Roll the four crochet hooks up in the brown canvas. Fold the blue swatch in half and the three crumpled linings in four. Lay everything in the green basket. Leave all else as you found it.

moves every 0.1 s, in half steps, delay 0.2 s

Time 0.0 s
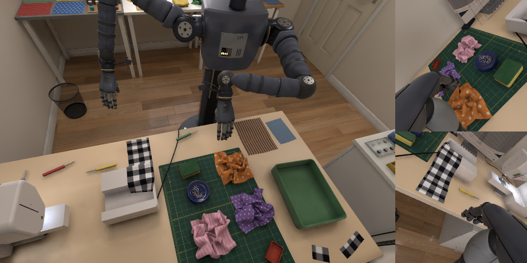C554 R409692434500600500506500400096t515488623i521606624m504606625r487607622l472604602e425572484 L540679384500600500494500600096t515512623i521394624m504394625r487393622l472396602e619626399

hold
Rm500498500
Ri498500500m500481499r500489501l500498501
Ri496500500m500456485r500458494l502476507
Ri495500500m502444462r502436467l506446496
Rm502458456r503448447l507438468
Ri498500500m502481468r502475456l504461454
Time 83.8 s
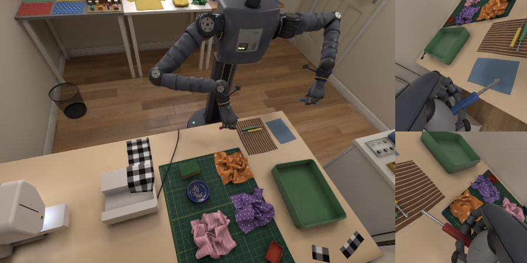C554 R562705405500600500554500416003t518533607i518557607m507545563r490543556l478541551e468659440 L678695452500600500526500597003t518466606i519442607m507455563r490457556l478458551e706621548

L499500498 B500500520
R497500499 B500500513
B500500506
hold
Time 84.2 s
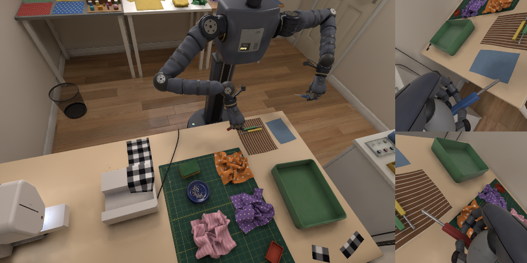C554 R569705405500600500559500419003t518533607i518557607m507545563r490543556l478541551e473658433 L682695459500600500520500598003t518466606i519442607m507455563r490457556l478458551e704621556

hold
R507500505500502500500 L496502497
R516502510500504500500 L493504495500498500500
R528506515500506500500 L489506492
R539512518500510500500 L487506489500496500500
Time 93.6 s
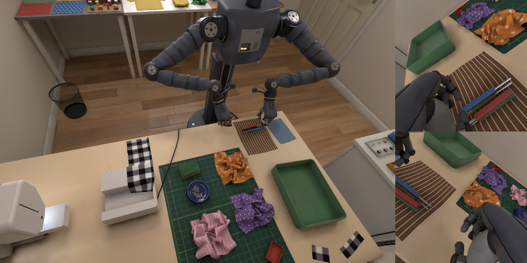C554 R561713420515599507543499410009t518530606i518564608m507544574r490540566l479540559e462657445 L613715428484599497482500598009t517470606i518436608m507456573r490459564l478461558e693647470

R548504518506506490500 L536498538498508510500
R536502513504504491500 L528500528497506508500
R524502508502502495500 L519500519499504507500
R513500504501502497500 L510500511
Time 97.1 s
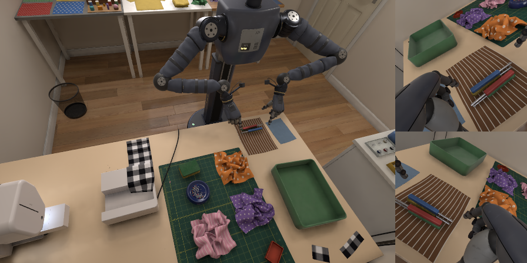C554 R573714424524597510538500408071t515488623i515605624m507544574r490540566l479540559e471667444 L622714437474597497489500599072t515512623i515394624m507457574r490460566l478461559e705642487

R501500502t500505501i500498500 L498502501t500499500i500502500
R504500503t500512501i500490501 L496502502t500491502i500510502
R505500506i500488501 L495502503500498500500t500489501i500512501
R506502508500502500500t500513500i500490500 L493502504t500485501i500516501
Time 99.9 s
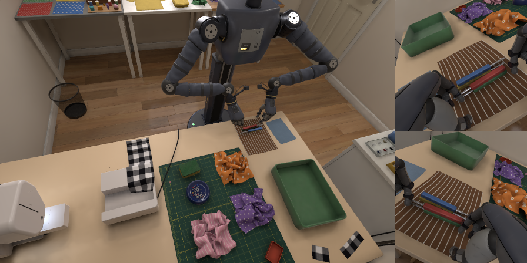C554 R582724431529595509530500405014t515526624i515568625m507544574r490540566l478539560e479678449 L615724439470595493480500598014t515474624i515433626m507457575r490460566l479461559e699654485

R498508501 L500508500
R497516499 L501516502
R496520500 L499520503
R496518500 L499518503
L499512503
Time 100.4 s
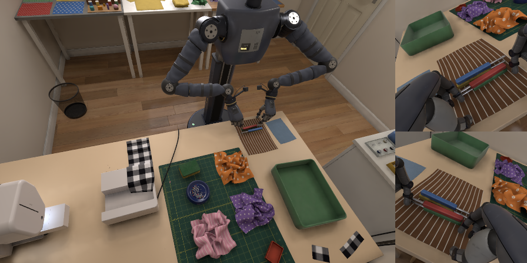C554 R582727430529595509530500405014t515526624i515568625m507544574r490540566l478539560e479678450 L615727439470595493480500598014t515474624i515433626m507457575r490460566l479461559e699654485

R500504500
L500500500
Le499494494
Lt500501500
hold
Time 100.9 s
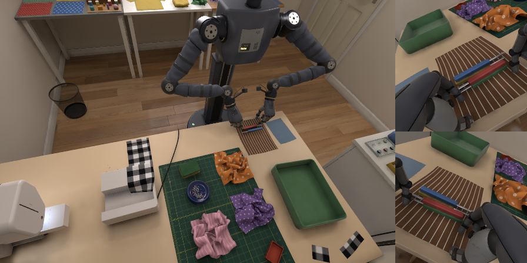C554 R582729431529595509530500405014t515526624i515568625m507544574r490540566l478539560e479679451 L615729439470595493480500598014t515474624i515433626m507457575r490460566l479461559e698655486

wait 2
R500502500 L500502500
Rt500499500
R500504500t499499500 L498502501
L498504501
R501506502
hold
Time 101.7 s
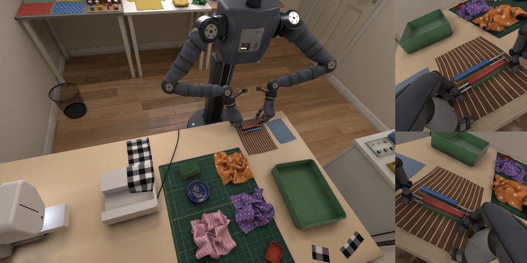C554 R582729431529595509530500405015t515526624i515568625m507544574r490540566l478539560e479678451 L615729439470595493480501598014t515474624i515432626m507457575r490460566l479461559e698655485

R500504500
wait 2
R500506500t500504500i500495500 Lt500496501i501506500
hold
Ri500495500 Lt500495500i500506500
Rt500504500i500494500 L501504497t500494500i500506500
Rt500504500i501494500 Lt500493500i500506500
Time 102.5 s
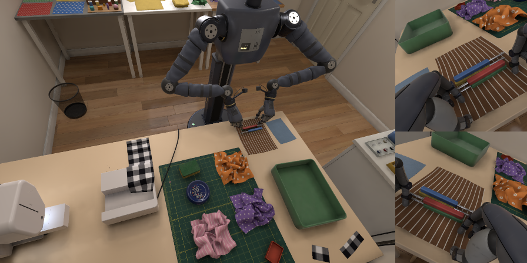C554 R582729431529595509530500405011t515528624i515564626m507544574r490540566l478539560e479679451 L615729440470595494480500598010t515472625i516437626m507457575r490460566l479461559e698655485

Ri501494500 L501504497500500500500i501507500
Rt500504500i501493499 Lt500493499i501507499
Rt499504500i500493500 Lt499492499i501507499
Rt499504500i500494500 Lt499492499i501506499
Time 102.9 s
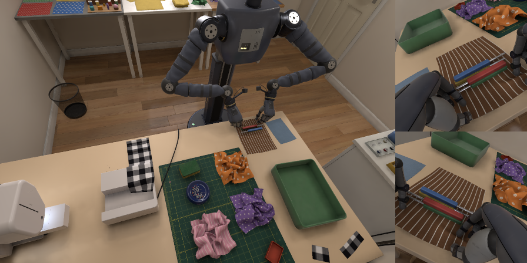C554 R582729431529595509530500405005t516531624i516559626m507544574r490540566l478539560e479679451 L615729440470595494480500598001t516467625i516444626m507457575r490460566l479461559e698655485

Rt499505500i501494499 L501502497
Rt499505500i501492498 Lt499494500i501504499
R499506498500500500500t499506500 L501504497t499493500
Rt499506499 Lt499493499
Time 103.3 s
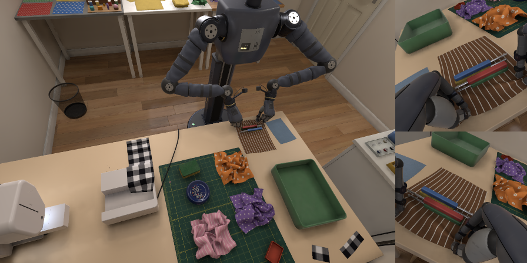C554 R582729431529595509530500405000t516534625i516553626m507544574r490540566l478539560e479679451 L615729440470595494480500598000t516461625i517449626m506457575r490460566l479461559e698655485

Rt499504499i500499500 Li500503499
Rt500508497i501494498m500500499r500500499l500500499 Lt500489496i501509497m500500498r500500499l500500499
Rt500513496i502490496m500500497r500500497l501500497 Lt500484495i502513495m500500497r500500497l500500497
Rt500515495i502488495 Lt500484495i502514495m500500497
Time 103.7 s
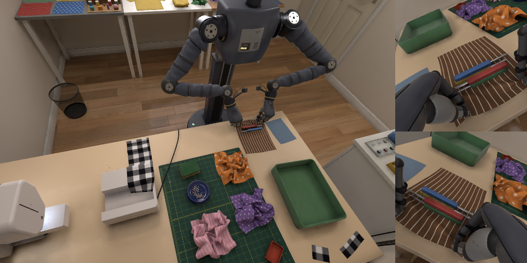C554 R582729431530595509530500405000t516536625i517551625m507544574r490540566l478539560e479678451 L614728440470595494480500598000t516460626i517449626m506457575r490460566l479461559e698655485

Rt500516495m500500497r500500497 Lm500500497r500500497
Ri502489496m500500497r500500497l501500497 Lm500500497r500500497l501499498
Rm500500497 Lm500500497l501499498
Rm500500497r500500497 Lm500500497r500500497l501499498
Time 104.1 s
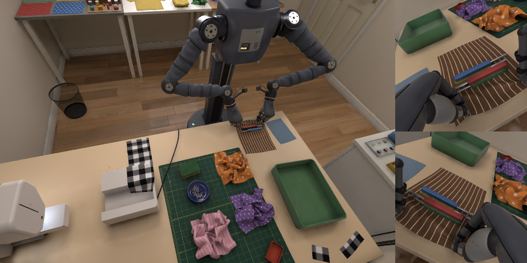C554 R582729431530595509530500405000t516536625i517549625m507544571r490540563l479539557e479678451 L614729440470595494480500598000t516459626i517449625m507457571r490460562l479461556e698655485

Rm500500497r500500497l500500498 Lm500500497r500500497l500500498
R502508499m500500497l500500498 Lm500500497l500500498
Rm500500497r500501497l500500498 Lm500500497r500499497l500500498
Rm500500497l500501498 Lm500500497l500499498
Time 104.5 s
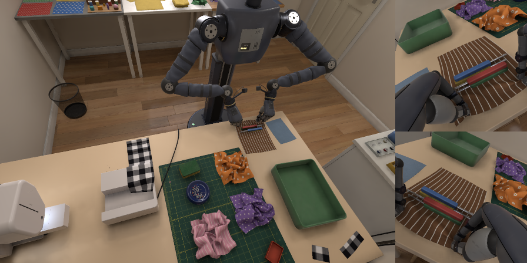C554 R582729431530595509530500405000t516536625i518549625m507544567r491540559l479539553e479678451 L614729440470595494480500598000t516459626i517449625m507457567r491460559l479460553e698655485

Lm500499498
R499506498m500501498r499501499 Lm500499498r499499499
Rl500501499 Lm500499499
R502508499r499502499 Lm500499499r499498499
hold
Rl500501500
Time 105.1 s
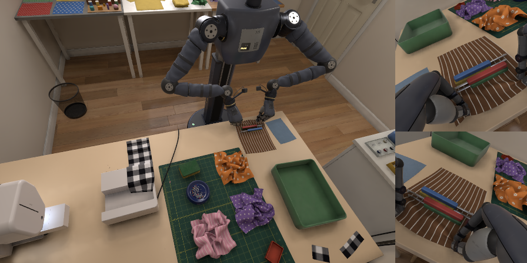C554 R582729431530595509530500405000t516536625i518549625m507545563r490542556l478541551e479678451 L614729440470595494480500598000t516459626i517449625m507455563r490458556l478459551e698655485

hold
L502506499
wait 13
R501500497 L503500496
R501494497 L503494496
R501488497 L503488496
R501484497t500512497i501491497 L501484497t501488496i502510496
R499484498t499509498i500494498m500500501r500500501l501499501 L499482498t501487496i502512496
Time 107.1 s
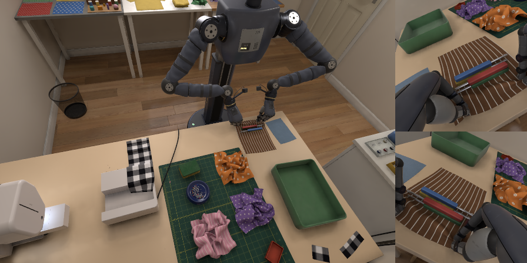C554 R582728430529595510530500405000t516536625i518549625m507545563r490543556l478542551e479678451 L615728439470595494480500598000t515459626i517449625m507455563r490457556l478459551e698655485

R499484498m500499503r500500502l501499502 L499484498t501486495i502513495
Rr500499502 Lt501485495i502514495
Rm500499503r500499502l500499502 Lt501494497i501506498m500501503r500501502l500500501
Rt500509497 Lm500501505r500501504l501501503
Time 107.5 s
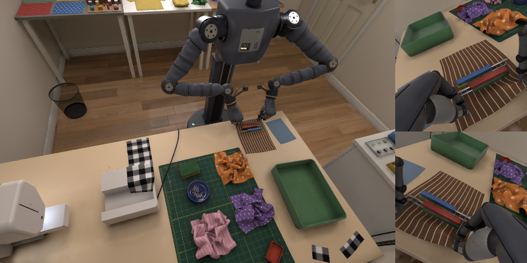C554 R582724430529595509530500405000t515537625i517551625m507544565r490542558l478541552e479678450 L615724439470595494480500598000t515458625i516448626m507455563r490457556l478459551e699653485

Rr500500501 L500500500t501496498i501503499m500501506r500502505l501501504
Lt500498499i500499500m500501506r500501505l501502505
R502500499 Lm500500505r500501505l500501504
Lm500500504r500501504l500501503
